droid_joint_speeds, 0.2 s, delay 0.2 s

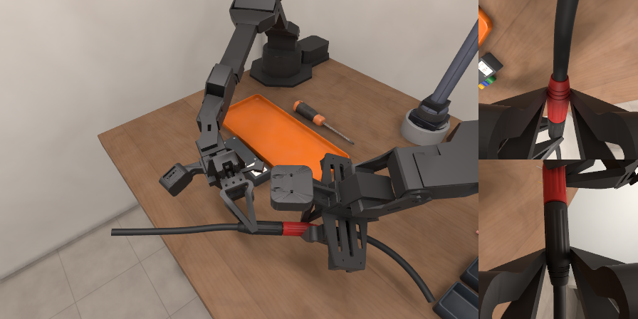R joints 33 46 65 82 39 1, 560 7 921, 24 91 -35, 24 29 93, 20. L joints 38 34 63 17 61 -6, 498 64 927, 15 -44 -89, 64 73 -25, 20. Camera 716 224 1346, -39 -58 -71, -80 59 -5

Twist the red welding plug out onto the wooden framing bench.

[0.01, 0.00, -0.01, 0.00, 0.00, 0.02, 0.84, -0.24, 0.07, 0.06, 0.81, 0.15, -0.37, 0.77]
